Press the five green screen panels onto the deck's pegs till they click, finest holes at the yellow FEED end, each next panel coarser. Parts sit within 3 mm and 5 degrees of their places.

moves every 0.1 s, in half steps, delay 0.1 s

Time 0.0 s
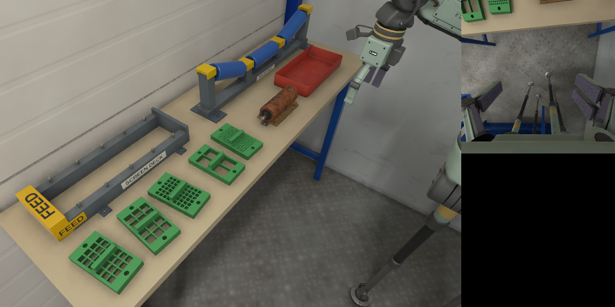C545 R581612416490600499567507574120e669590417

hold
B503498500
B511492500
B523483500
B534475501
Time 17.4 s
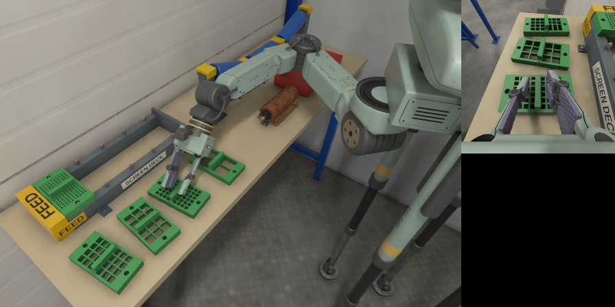C545 R466658378463567436414500551032e556617477

hold
hold
hold
hold
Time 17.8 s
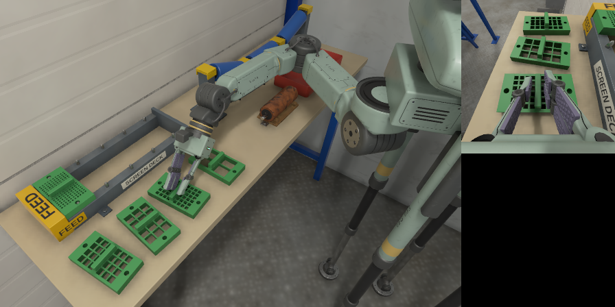C545 R466658378462567436414500551018e556618477

hold
hold
hold
hold
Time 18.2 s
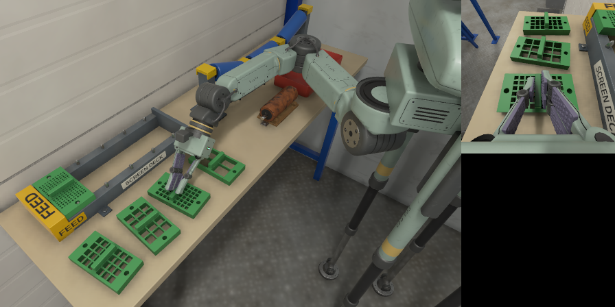C545 R466658378462567436414500551012e557618478

R498480500
R494458501
R481434504
R466422507500502500500
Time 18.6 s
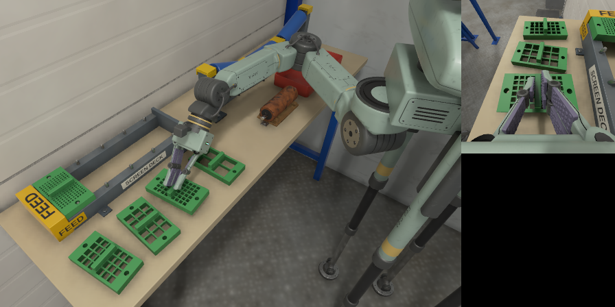C545 R465653378463567436414500551011e556616477

R443424508500506500500
R422436510500508502500
R407454513500508502500
R398472517500508500500
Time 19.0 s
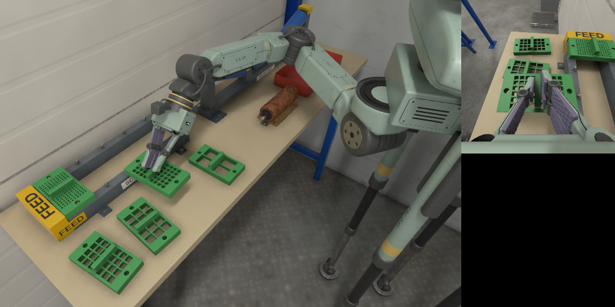C545 R451638381460567438416500554011e549610474

R396486517500508500500
R396494517500508502500
R396502519500508502500
R398508519500508502500
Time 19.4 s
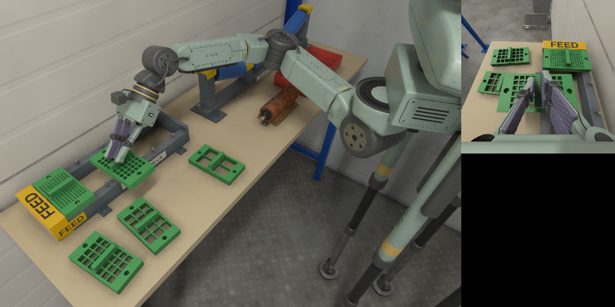C545 R429635384457567439418501558011e535609466

R403514516502506502500
R415520515502504502500
R443524510
R470524506
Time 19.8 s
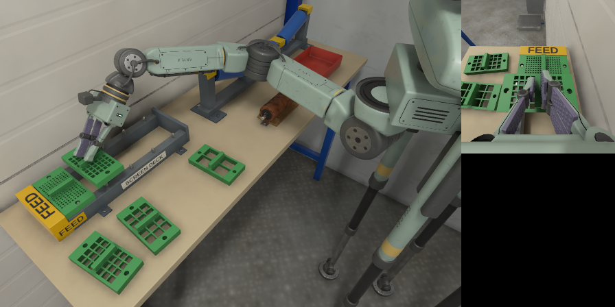C545 R410638387455567441420500560011e522612456

R489516504
R498506502
hold
hold
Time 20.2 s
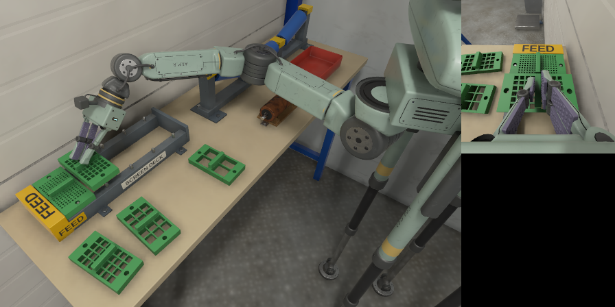C545 R408641388455567441421500561011e520614454

R500508500
R500516500
R500522498
R500522498
R500520498
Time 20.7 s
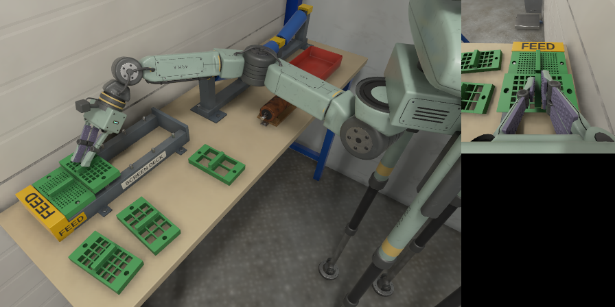C545 R408643388455567441421500561011e520616455

R500516500
R500508500
R500504500
hold
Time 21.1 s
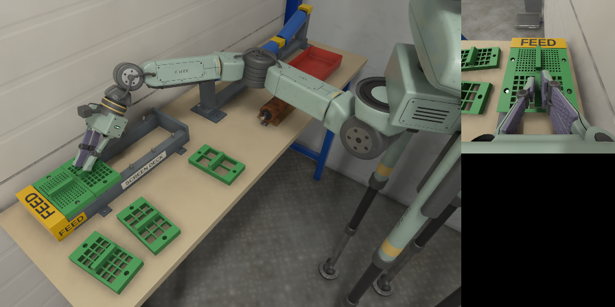C545 R408647387455567441421500561011e520617455

hold
R500516500
R500528500
R500540500
R500548500
R500550500
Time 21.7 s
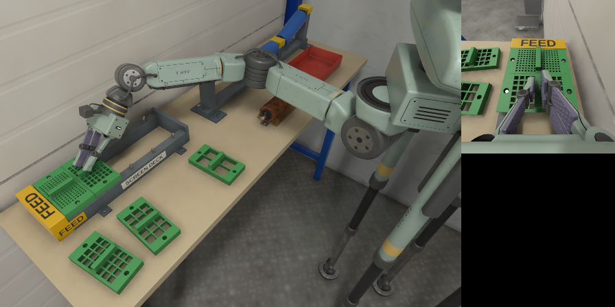C545 R408647387453566441421499561011e520619455

R500546500
R498530500
R498512500
R498502500
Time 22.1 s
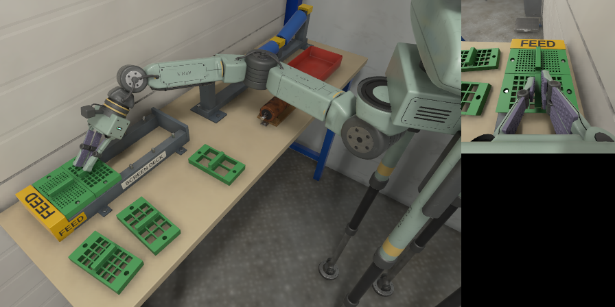C545 R408647388452564440421498561011e521619456

R500494500
hold
R500494500
hold
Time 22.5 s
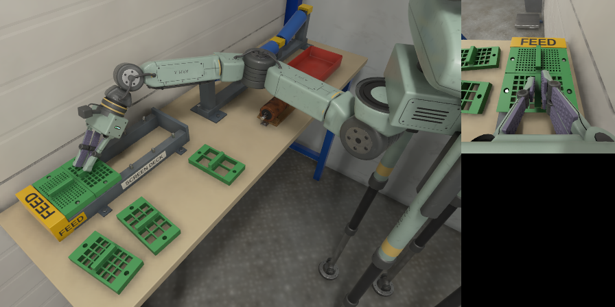C545 R408647387455567441420499561011e520618455

hold
R500496500500500500521
R500498500
hold
R500506500
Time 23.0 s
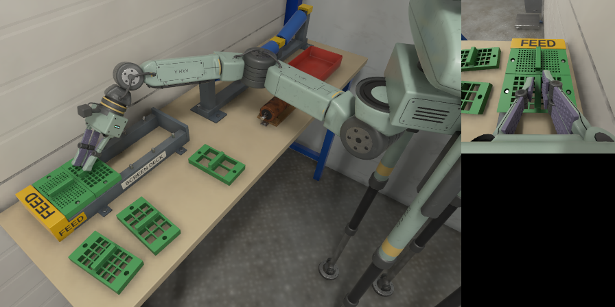C545 R408646387454567441420499561019e520617455

hold
hold
hold
hold
R500480500
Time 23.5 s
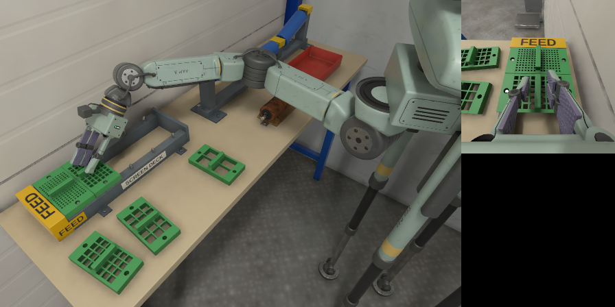C545 R408647387455567441420499561032e520617455

R503460496
R512448484500498500500
R522454466500496500500
R537476440500494498500
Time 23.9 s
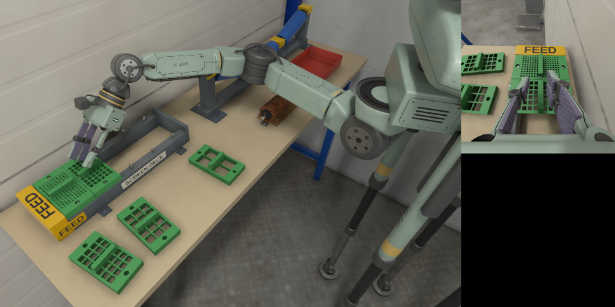C545 R409639385455567441420499560032e520614454

R549498420502494498500
R555514412502494498500
R557518412500492498500
R560520410500492498500
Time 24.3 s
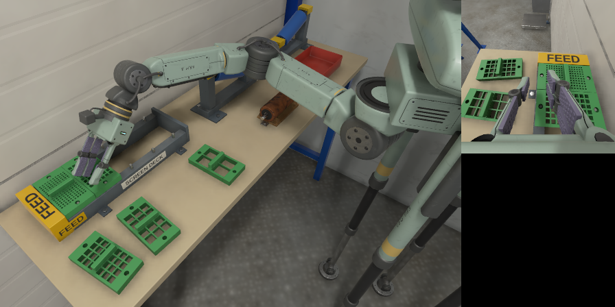C545 R420639368458568440417499556032e520609454

R557520414502492498500
R555520413500492498500
R551522421500494498500
R539522441500496500500e493480486
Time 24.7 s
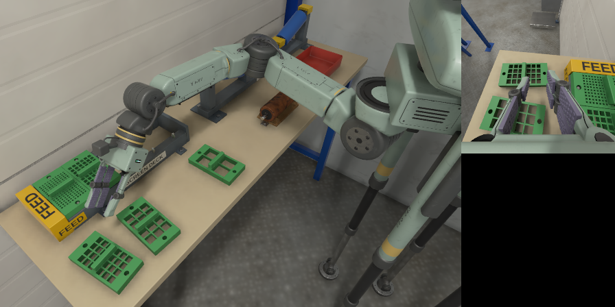C545 R432643350462569438415500552032e519607452

R527520459e494484489
R512516480e495502495
R506512491e496506497
hold
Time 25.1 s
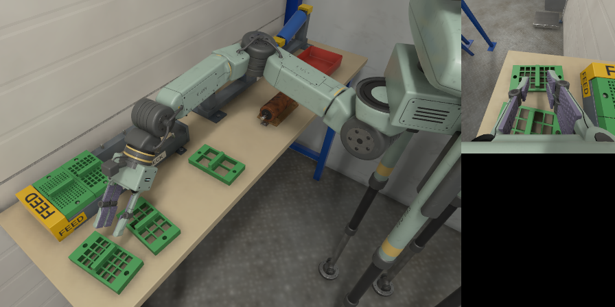C545 R437647342463569438414500551032e517604450

R500502500
hold
hold
R491508486
R482518470
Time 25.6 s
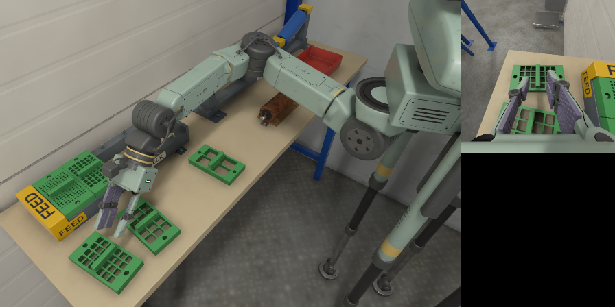C545 R437647342463569438414500551032e517604450

R473532453
R470542449
R479542463
R491532484500500500468
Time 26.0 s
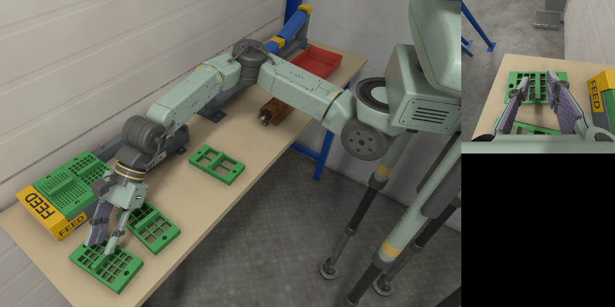C545 R432654334464569438414500551032e511607442

R496518497
R498510500
R500504500
hold
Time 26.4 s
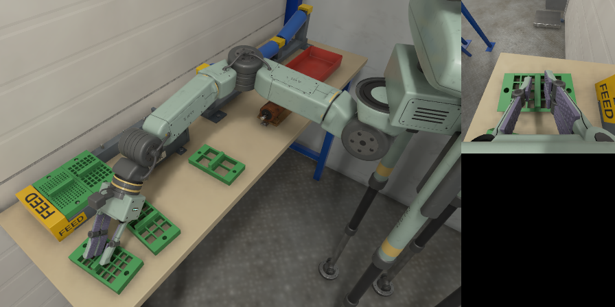C545 R430658332464569438414500551019e509610440

hold
hold
R499478504
R498454510
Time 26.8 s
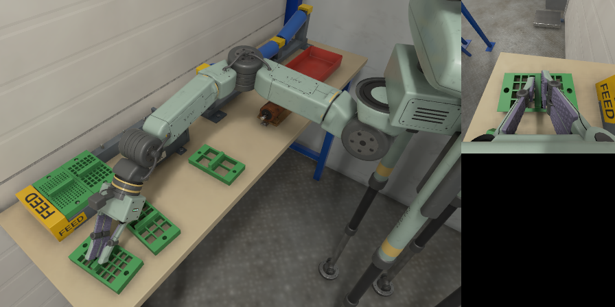C545 R430658332464569438414500551012e509610440

R496430530
R493420552500502500500
R490424576500504500500
R487440589500506500500
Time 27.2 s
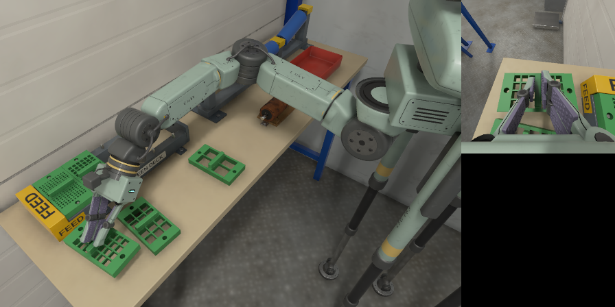C545 R429646338463569438414500551011e512605443

R482452603500506500500
R484462605500506500500
R483470609500506500500
R484474607500506500500
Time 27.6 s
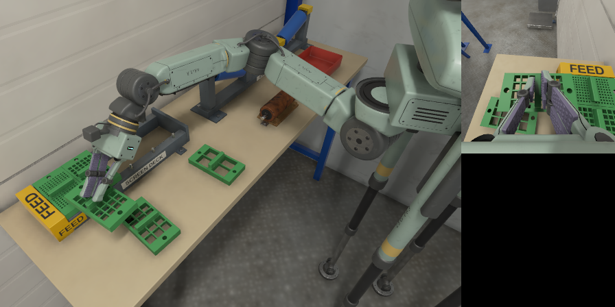C545 R426635359460570440416500555011e520603452

R486478607500506500500
R485482611500506500500
R483490611500506500500
R483504609500506500500
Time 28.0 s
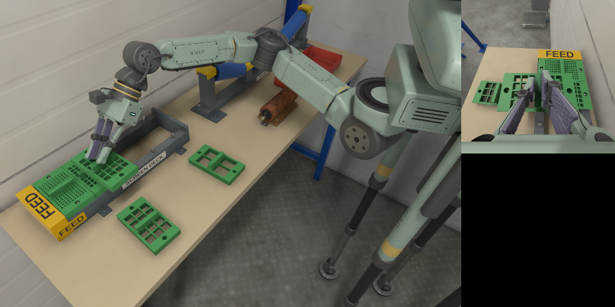C545 R423630382458569442419500558011e527606460

R487530591
R489550569500502500500
R494552540
R498540518
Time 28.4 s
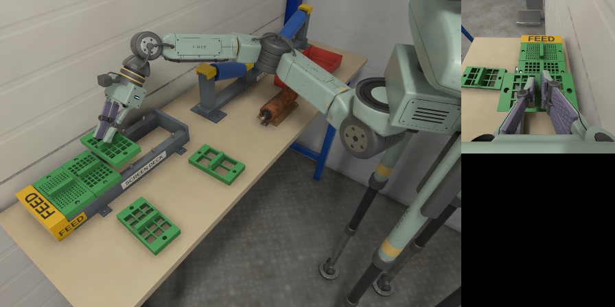C545 R420635401456569442420500560011e531612464

R501520504
R500506500
hold
hold
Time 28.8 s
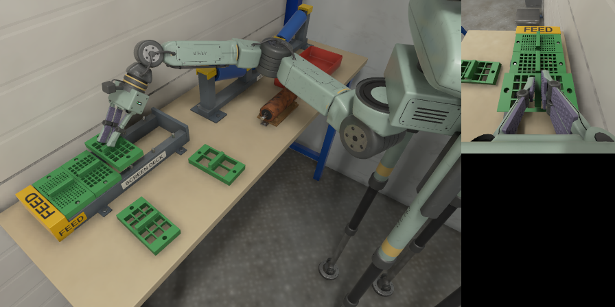C545 R420641404456569443421500561011e532615465

hold
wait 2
R502498498
hold
R500498500
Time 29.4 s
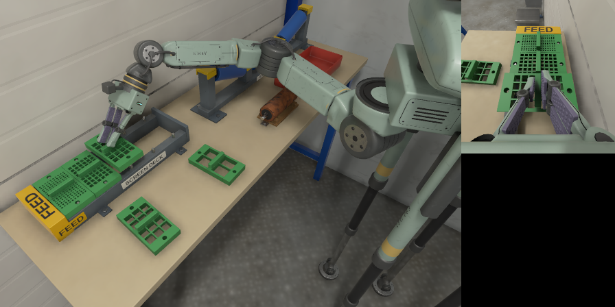C545 R420641403456569443421500561011e532615465

hold
hold
R500508500
R500516500500500502500
R500522500
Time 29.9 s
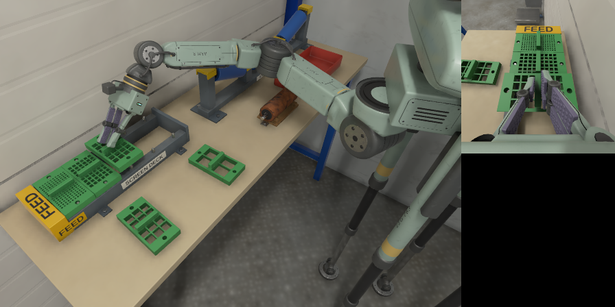C545 R420642403456569443421500561011e532615465

R500522500
R500520498
R500516498
R500510500
